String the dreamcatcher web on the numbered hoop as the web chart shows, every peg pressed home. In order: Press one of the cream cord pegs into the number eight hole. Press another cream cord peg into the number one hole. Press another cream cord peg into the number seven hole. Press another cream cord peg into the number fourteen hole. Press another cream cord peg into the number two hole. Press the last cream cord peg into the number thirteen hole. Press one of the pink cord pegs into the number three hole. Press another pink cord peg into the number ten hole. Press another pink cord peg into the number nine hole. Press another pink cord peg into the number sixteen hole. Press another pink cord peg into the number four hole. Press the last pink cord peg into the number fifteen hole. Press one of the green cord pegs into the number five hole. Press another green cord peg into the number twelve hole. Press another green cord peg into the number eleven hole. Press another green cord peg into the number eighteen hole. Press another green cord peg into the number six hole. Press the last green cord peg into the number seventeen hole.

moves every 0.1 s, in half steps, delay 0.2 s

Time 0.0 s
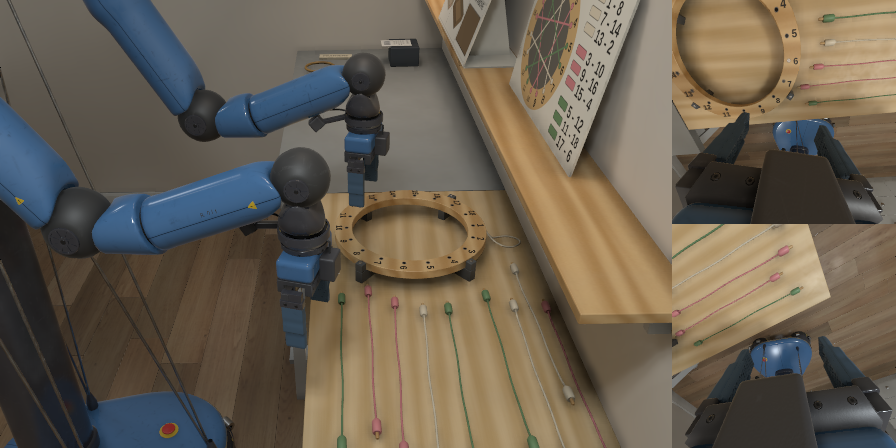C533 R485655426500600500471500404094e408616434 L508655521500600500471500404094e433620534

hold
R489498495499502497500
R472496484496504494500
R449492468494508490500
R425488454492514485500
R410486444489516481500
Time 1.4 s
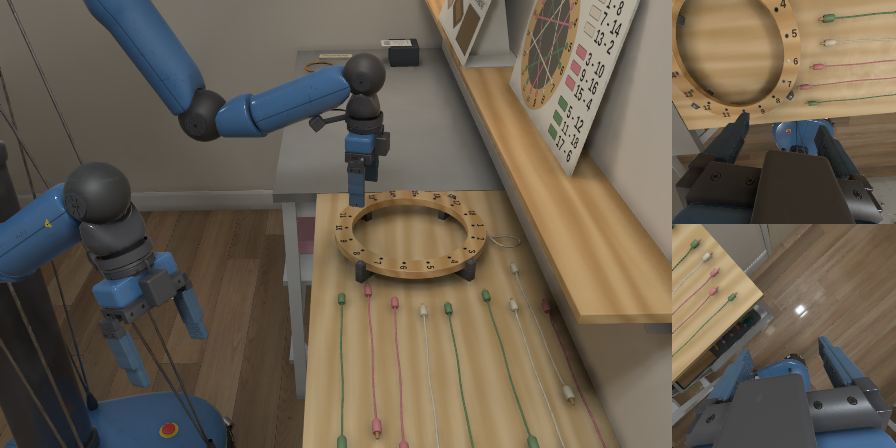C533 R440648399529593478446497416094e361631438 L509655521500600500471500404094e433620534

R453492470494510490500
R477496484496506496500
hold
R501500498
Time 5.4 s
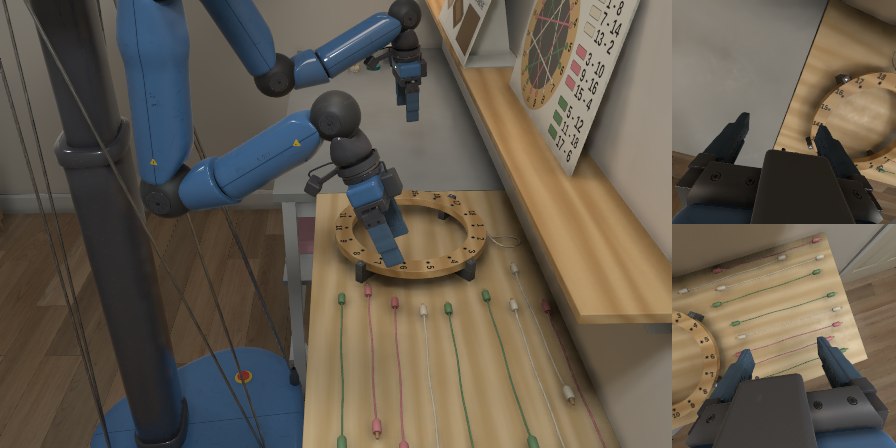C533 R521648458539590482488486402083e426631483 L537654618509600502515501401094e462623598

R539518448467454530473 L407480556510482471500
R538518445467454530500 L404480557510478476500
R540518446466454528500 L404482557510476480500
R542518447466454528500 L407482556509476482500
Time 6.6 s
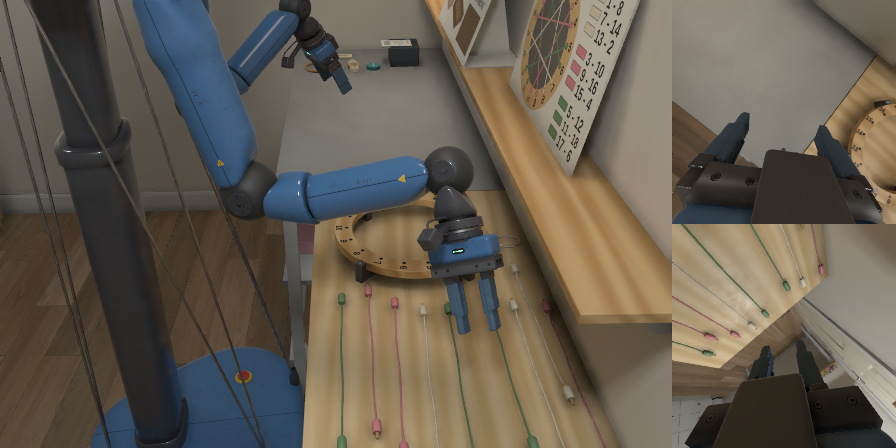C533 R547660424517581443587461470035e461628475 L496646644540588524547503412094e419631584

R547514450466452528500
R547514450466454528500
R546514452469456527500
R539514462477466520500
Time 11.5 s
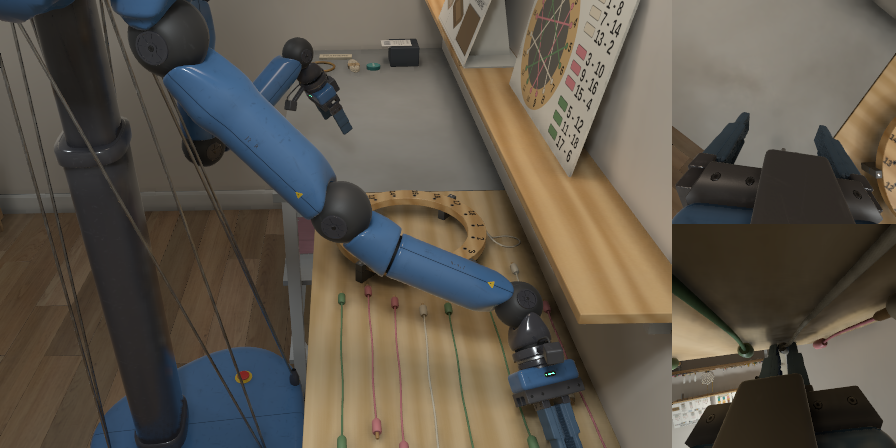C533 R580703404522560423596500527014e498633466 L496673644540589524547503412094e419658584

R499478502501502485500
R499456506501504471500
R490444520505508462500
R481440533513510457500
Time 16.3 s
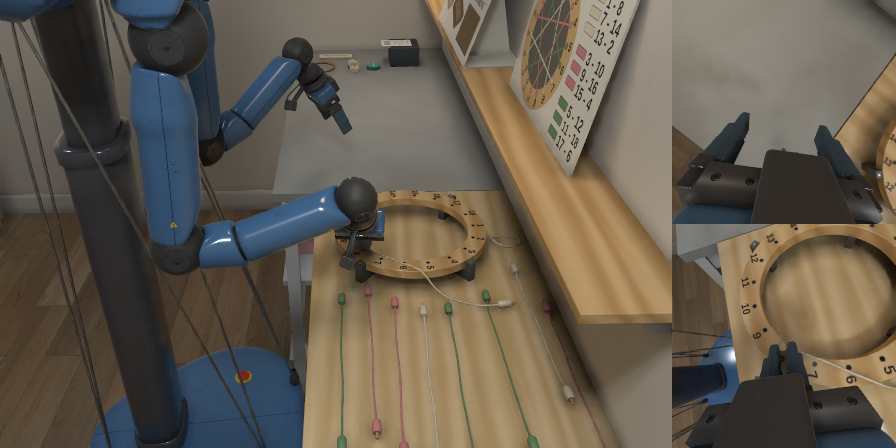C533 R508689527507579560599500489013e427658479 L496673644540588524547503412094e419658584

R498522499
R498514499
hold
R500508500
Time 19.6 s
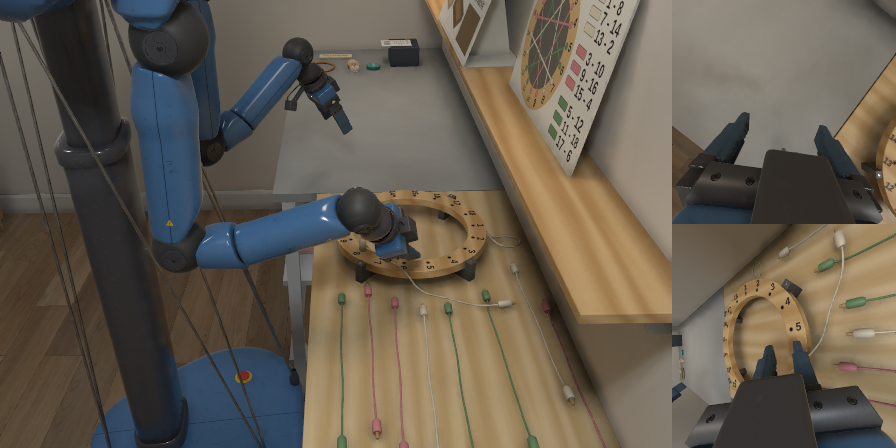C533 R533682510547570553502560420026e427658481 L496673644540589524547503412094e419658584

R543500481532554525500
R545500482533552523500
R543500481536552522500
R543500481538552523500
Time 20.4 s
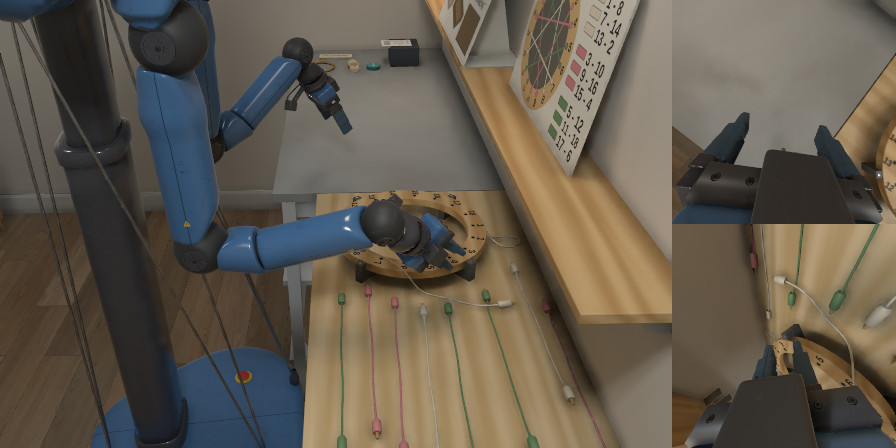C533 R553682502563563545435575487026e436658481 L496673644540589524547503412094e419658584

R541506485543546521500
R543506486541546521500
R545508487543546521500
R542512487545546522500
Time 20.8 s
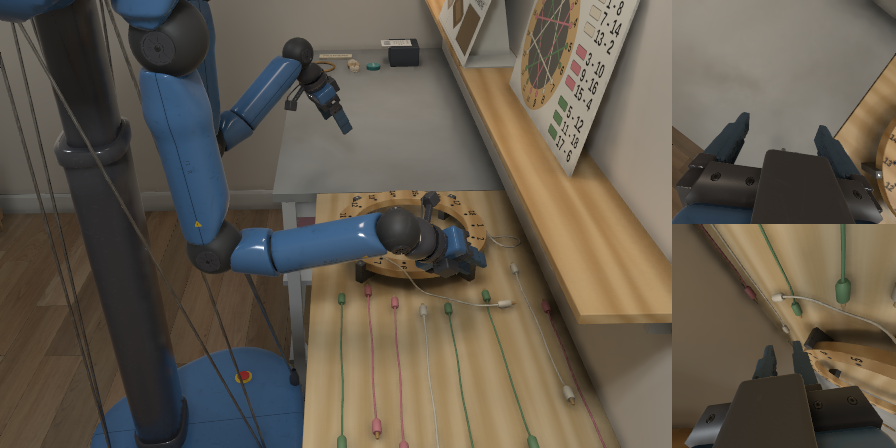C533 R561684499568561542427562529026e442658480 L496673644540589524547503412094e419658584

R540514487545546522500
R538518487543546521500
R535524488544544524500
R526526493538536521500
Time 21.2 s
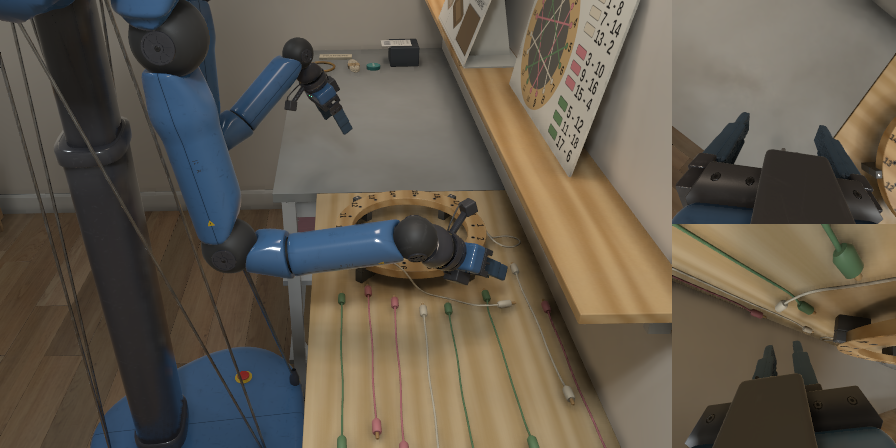C533 R572687495572558537439529574026e449657480 L496673644540589524547503412094e419658584

R513528496526526515500
R505522498513514509500
R500508500504506504500
R498500499
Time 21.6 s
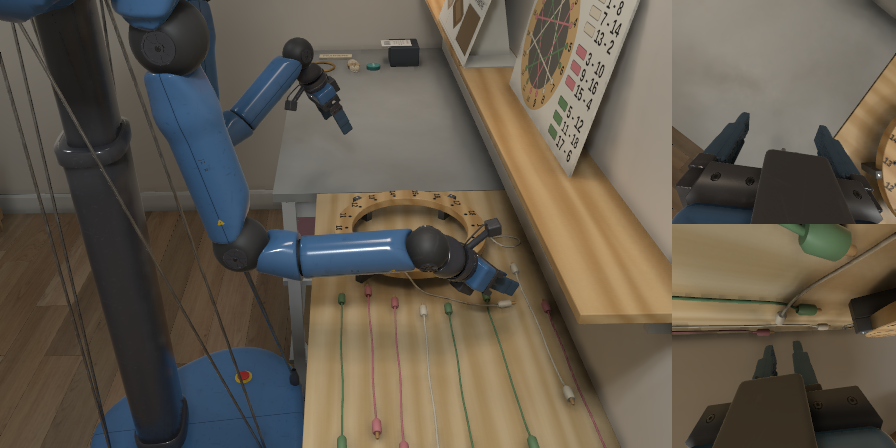C533 R576693494573560534457502590026e454657480 L496673644540589524547503412094e419658584

R498500499500500500500
hold
R500500500
hold
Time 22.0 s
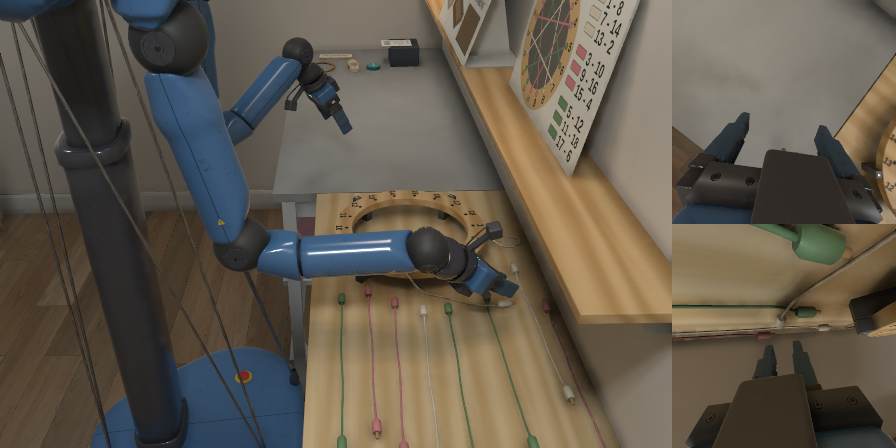C533 R576693494573560533458500591026e454657480 L496673644540589524547503412094e419658584

hold
R500520500500512500496
R499540497500524500500
R496542498500520500500
R498532499
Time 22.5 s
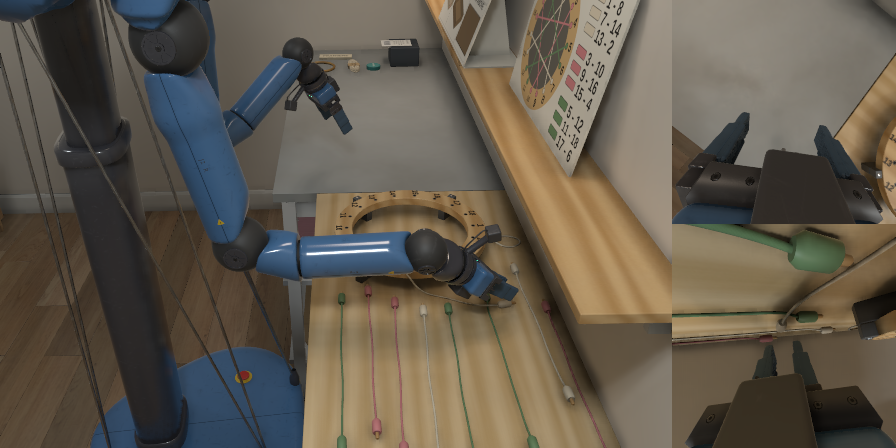C533 R577695494574560531461500592026e453657480 L496673644540589524547503412094e419658584

R500522500500502500500
R500512500500502500478
hold
hold
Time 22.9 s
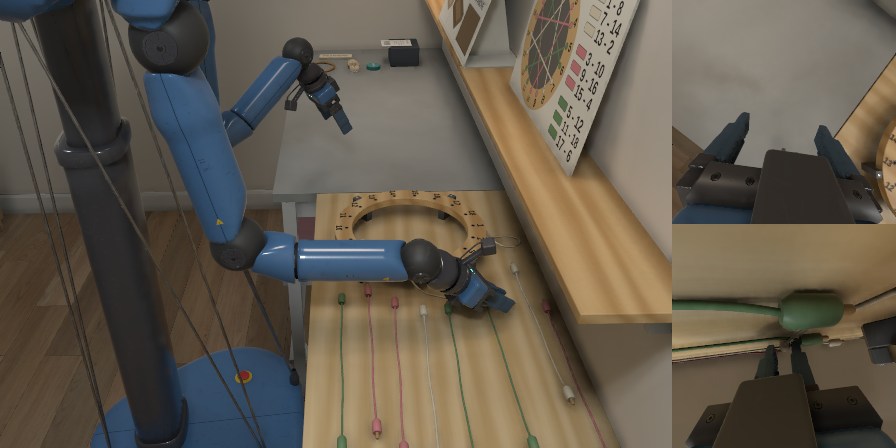C533 R576702493576560524470500595022e452657481 L496673644540589524547503412094e419658584

hold
R497500501499498502500
R494484504495496502500
R491464509489490504500
R488448523474476507500
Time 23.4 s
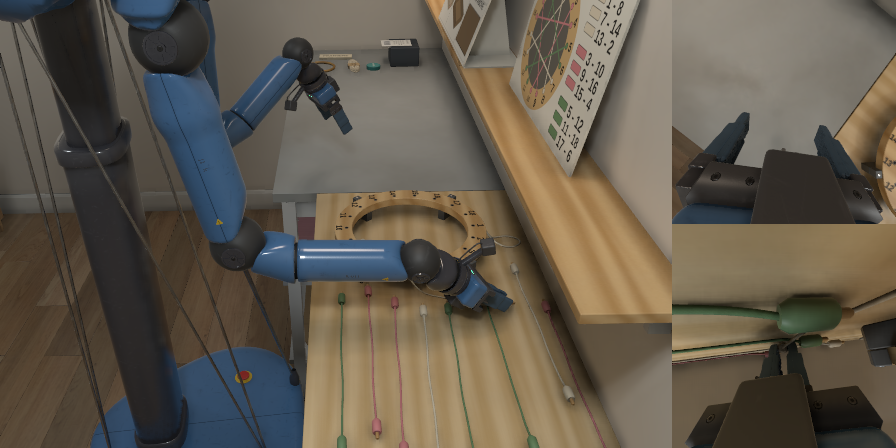C533 R576703494576561524470500595013e452657481 L496673644540589524547503412094e419658584

R487442534460464509500
R489444544453458510500
R493446550452456512500
R493450555451458513500
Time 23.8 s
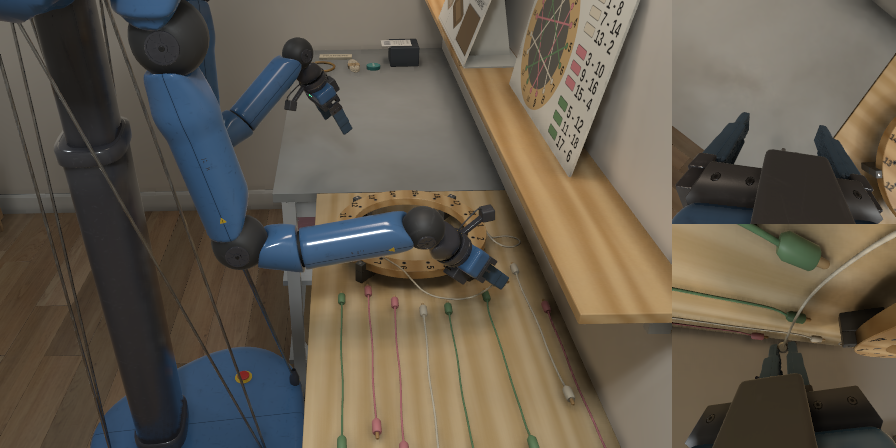C533 R574693498569568524455516588013e453657481 L496673644540588524547503412094e419658584

R493454555451458513500
R494456557452456512500
R495458560452456512500
R493466564452458512500
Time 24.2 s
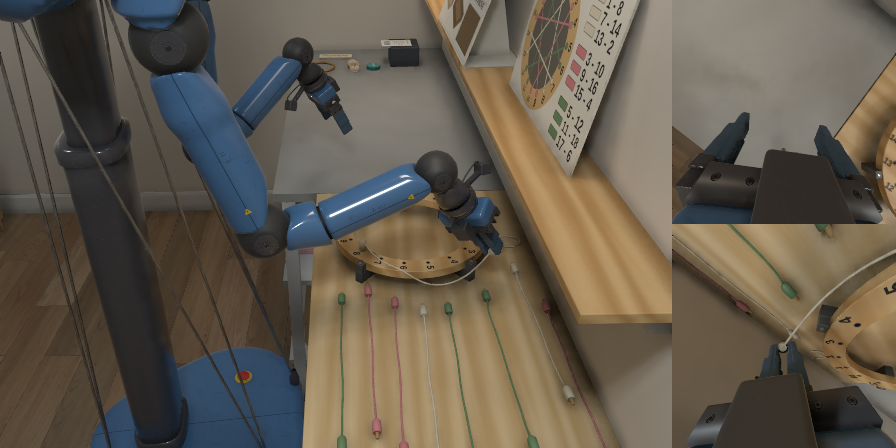C533 R572681511554583514425539554013e463654486 L496673644540589525547503412094e419658584

R492472565452458512500
R492480565452458512500
R493488568452458512500
R493500568452458512500
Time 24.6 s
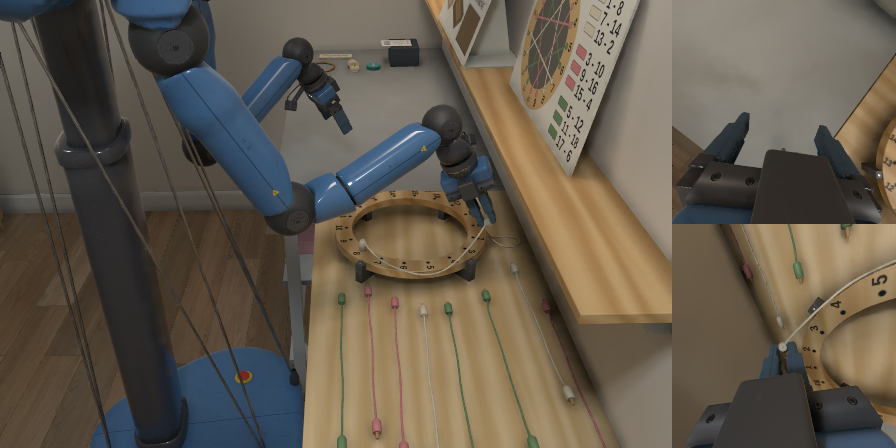C533 R571674525544590498411544510013e474649496 L496673644540589525547503412094e419658584

R493508568452458512500
R494516566452458512500
R493524564452458512500
R495536555452458512500
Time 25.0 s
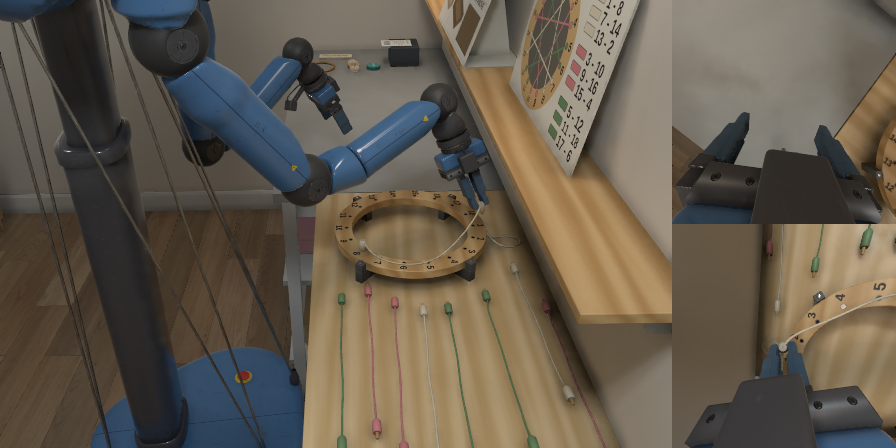C533 R569675540539589477411530467013e481642509 L496673644540589525547503412094e419658584

R500544545457460510500
R503540526470470507500
R502530510482482504500
R502518501492492503500
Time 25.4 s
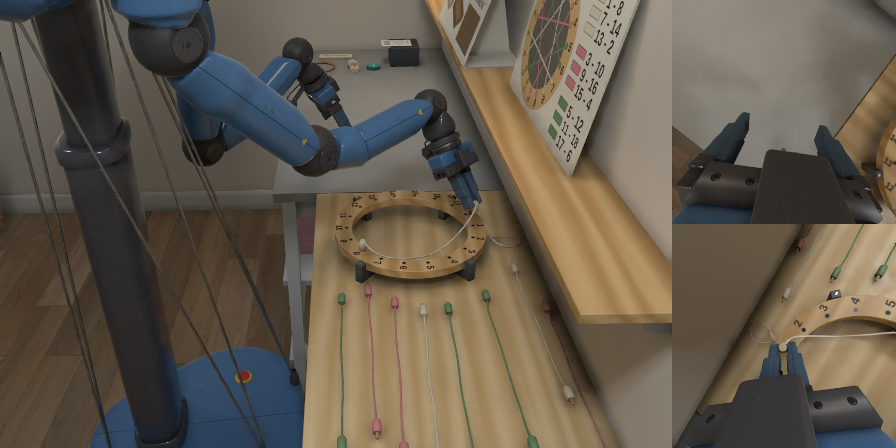C533 R569683551541582459424505435013e485633522 L496673645540589524548503412094e419658584

R501510498
hold
R500500500
hold
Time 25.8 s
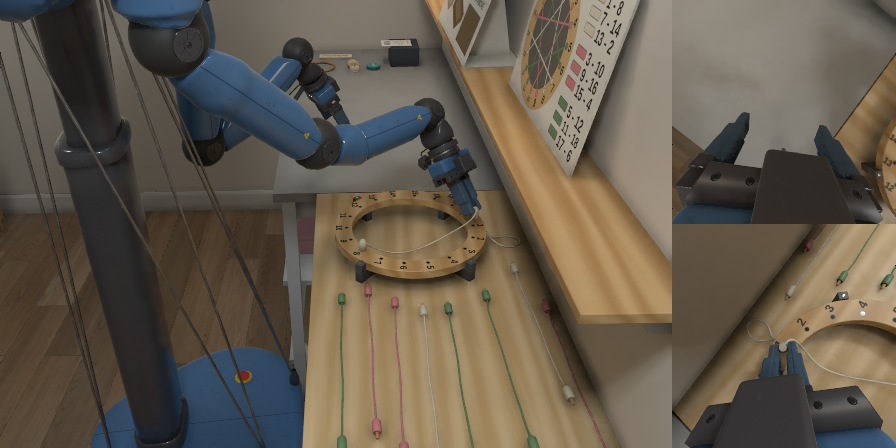C533 R570687551542580457428500431013e486631524 L496673644540589524547503412094e419658584

hold
hold
hold
hold
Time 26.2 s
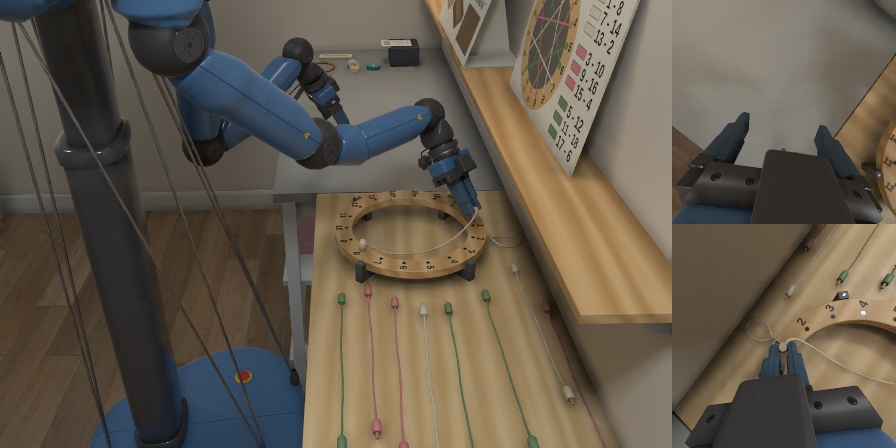C533 R570687551542580457428500431013e486631524 L496673644540589524547503412094e419658584

hold
hold
hold
hold
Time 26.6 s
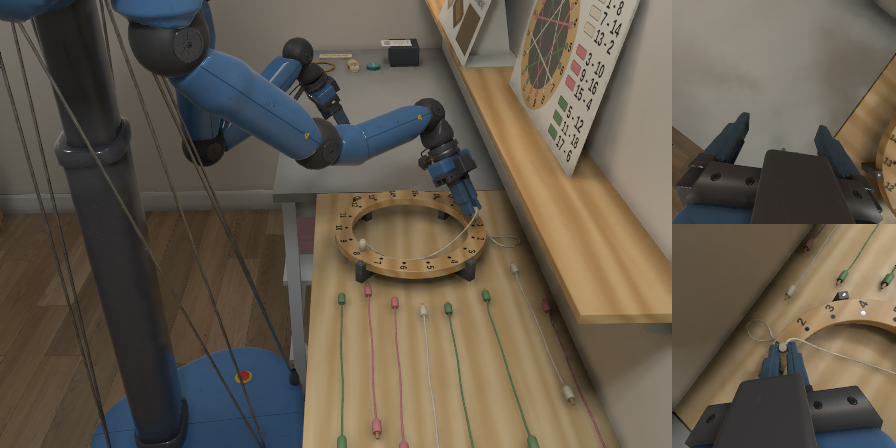C533 R570687551542580457428500431013e486631524 L496673644540589524547503412094e419658584

hold
R496504498
R494510499
R496512500
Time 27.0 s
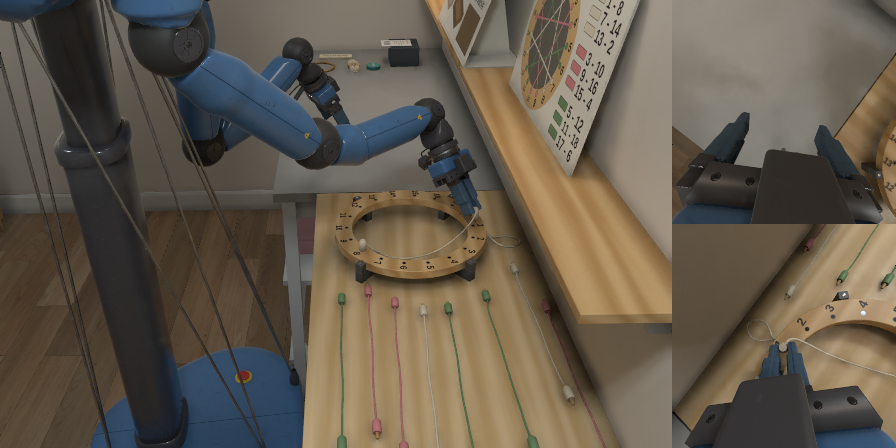C533 R570687551542580457428500431013e486631524 L496673644540589524547503412094e419658584

R498512499
R501512498
R501512498
R501516498 L500500500
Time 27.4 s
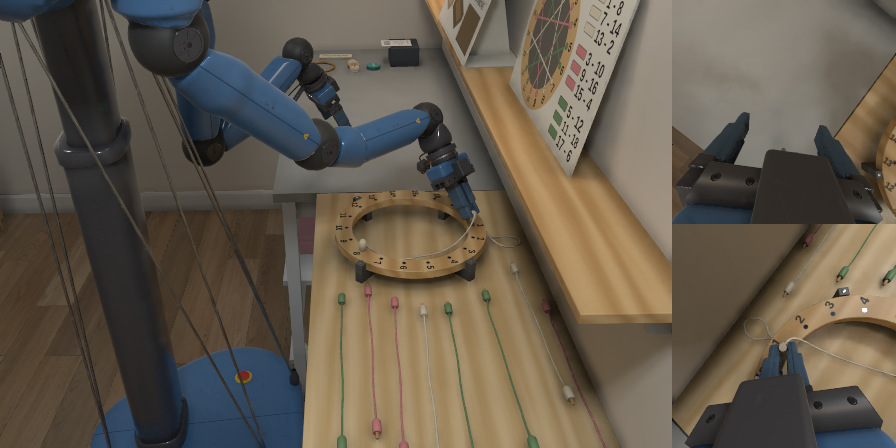C533 R569689551542580457428500431013e485631524 L496673644540589524547503412094e419658584

R502518496
R501520498
R499524497
R499522497
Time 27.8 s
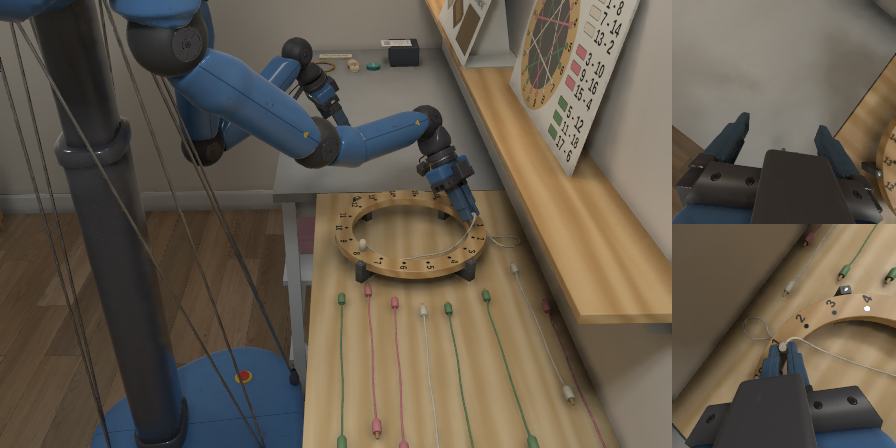C533 R569691551543579456428501431013e486630525 L496673644540588524547503412094e419658584

hold
R499510497
R501504498
hold
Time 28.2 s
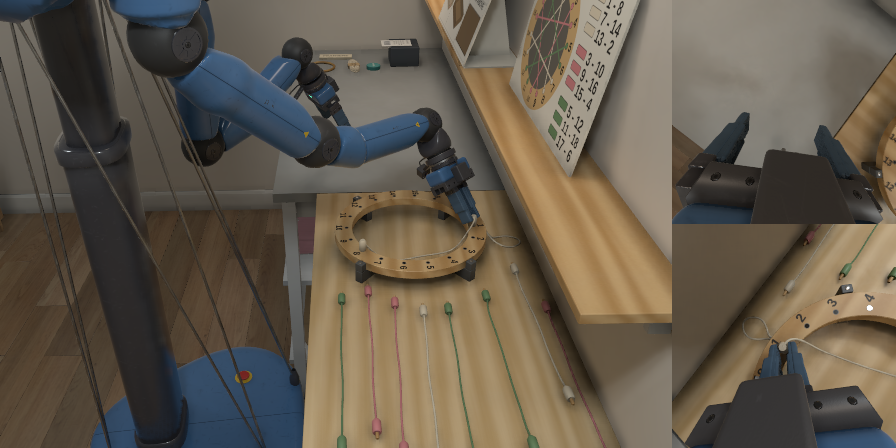C533 R569692551543579456428501431013e486630525 L496673644540588524547503412094e419658584

hold
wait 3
R500500500500500500500
hold
hold
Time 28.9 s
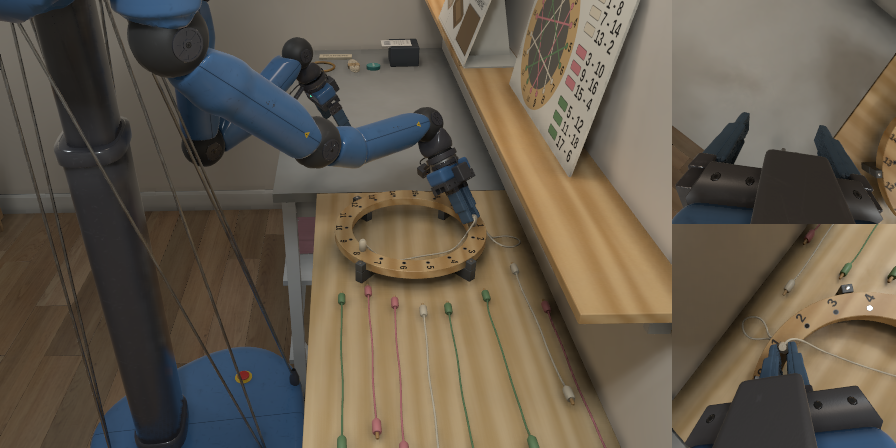C533 R569692551542580457428500431013e486630525 L496673644540588524547503412094e419658584

hold
R500500500500500500510
hold
hold
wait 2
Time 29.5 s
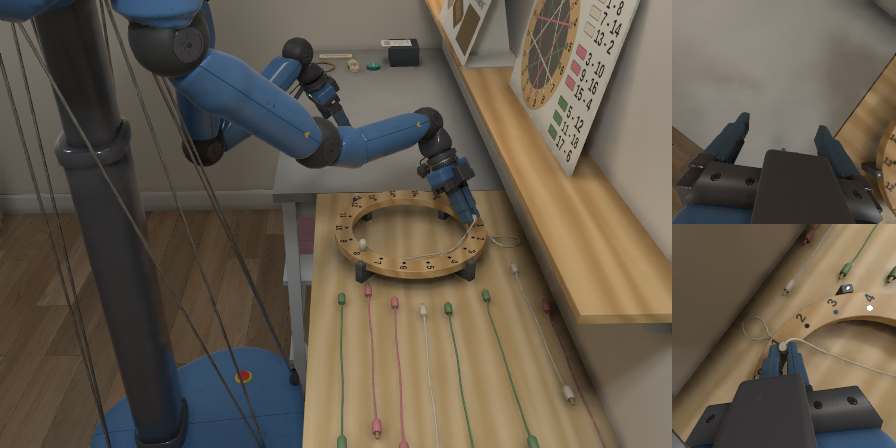C533 R569692551542580456428500431013e486630525 L496673644540589524547503412094e419658584

hold
R496494503500500500505
R488480510502500501500
R477470506507504504500
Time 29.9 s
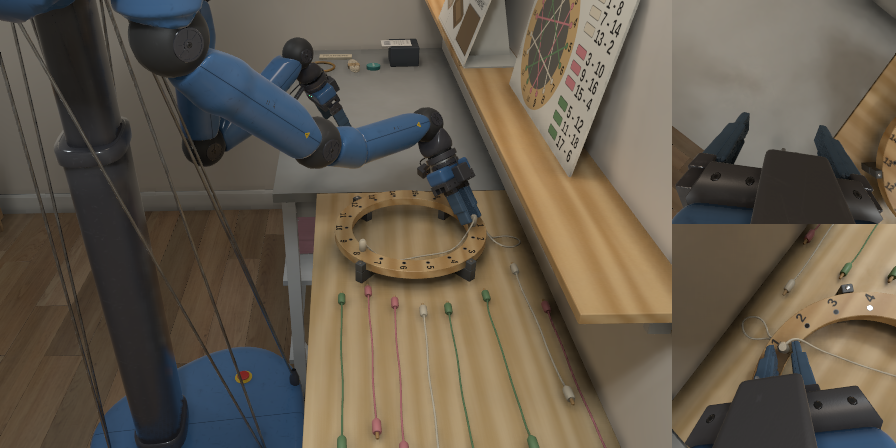C533 R569692551542580456428500431028e486630525 L496673644540589524547503412094e419658584

R469468487521510508500
R462472468531514513500
R461482445540516518500
R461496422550520521500
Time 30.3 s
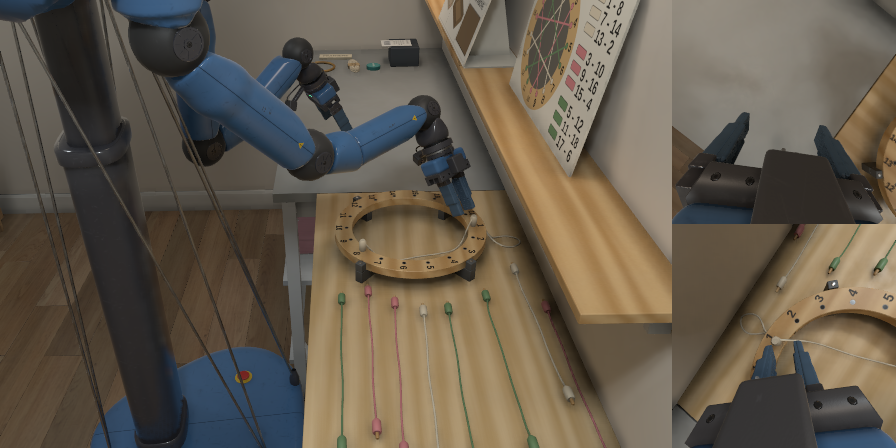C533 R565686552538584461425503433028e482635521 L496673645540589524547503412094e419658584

R461504409554522522500
R461504407555524525500
R463502408555524525500
R462500410555524523500
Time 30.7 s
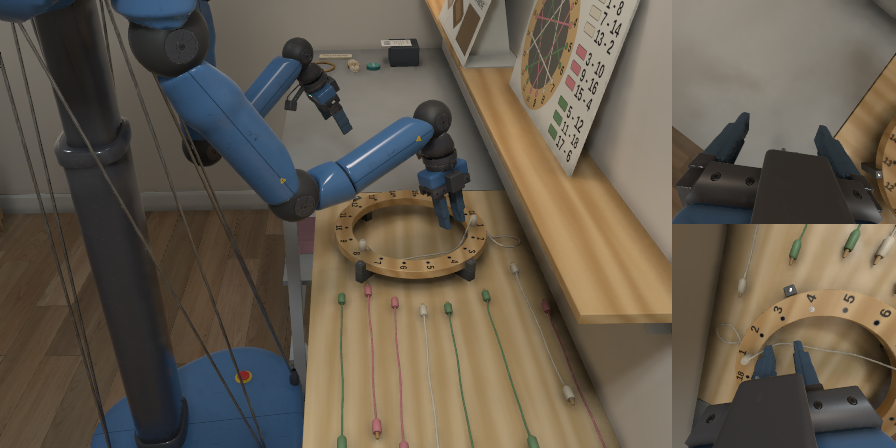C533 R555684534520598495415515450028e476646503 L496673644540589524547503412094e419658584

R462500410555522523500
R463500408555522523500
R465502409555524523500
R466506411554522522500
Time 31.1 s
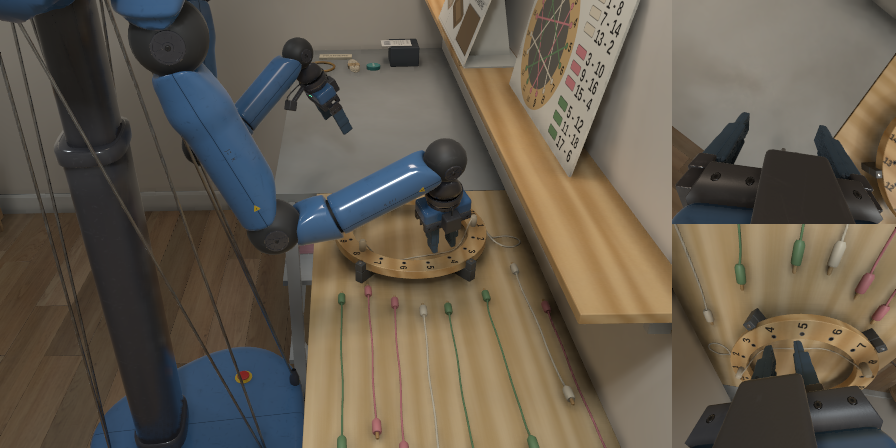C533 R546684514506594534405516473028e468653486 L496673644540589524547503412094e419658584

R470516416554522522500
R474530422553522524500
R479536445540516518500
R490532475522510509500
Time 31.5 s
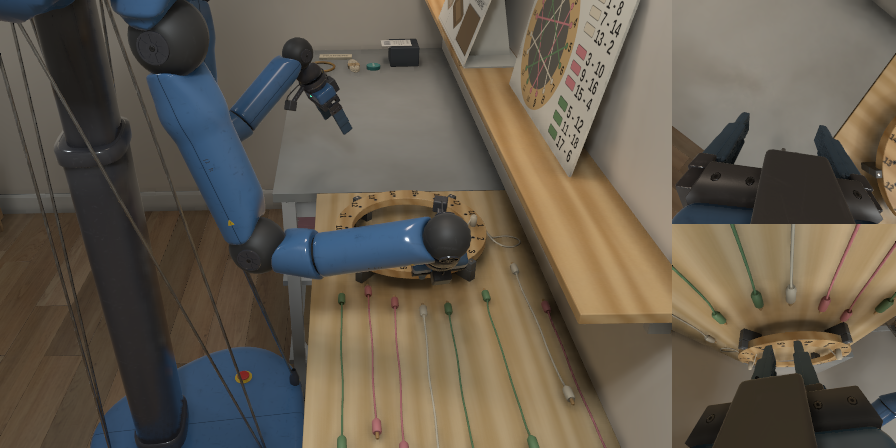C533 R539687495501572569400507495028e462655476 L496673644540589524547503412094e419658584

R496524494509504504500
hold
hold
hold
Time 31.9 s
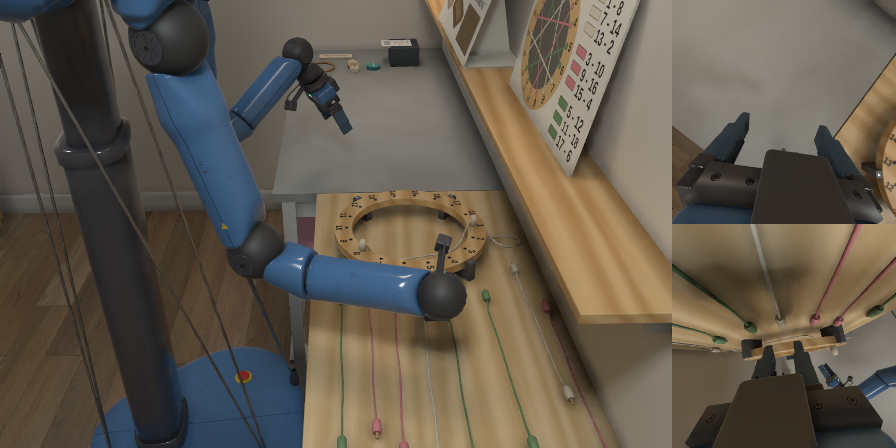C533 R537693490502560580400500502028e461654472 L496673644540589524547503412094e419658584

R500500500500500500500
hold
hold
R500502500
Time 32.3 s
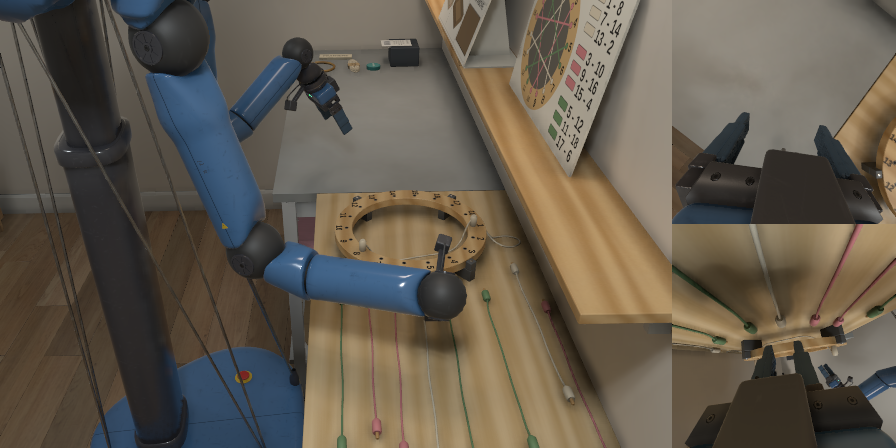C533 R537693490502560580400500502028e461654472 L496673644540589524547503412094e419658584

R498520499500502500500
R496538498500504500500
R496542498500504500500
R498534499
R498522499
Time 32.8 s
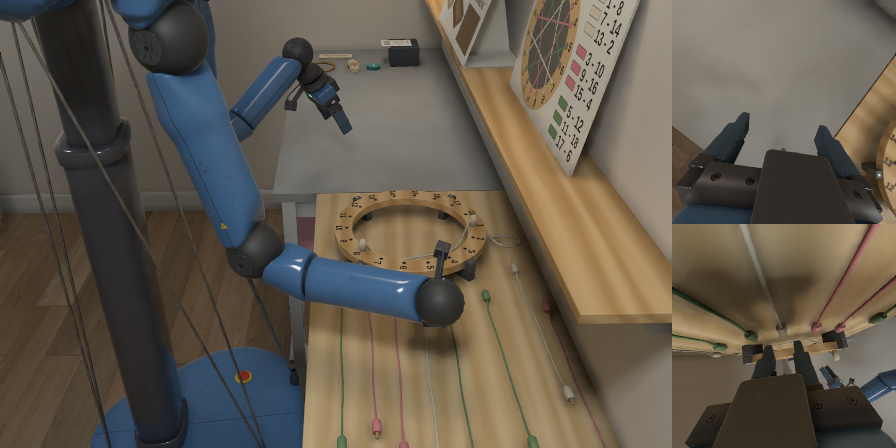C533 R536696490502560580400500503028e461655472 L496673644540589524547503412094e419658584

R500512500500500500472
hold
hold
hold
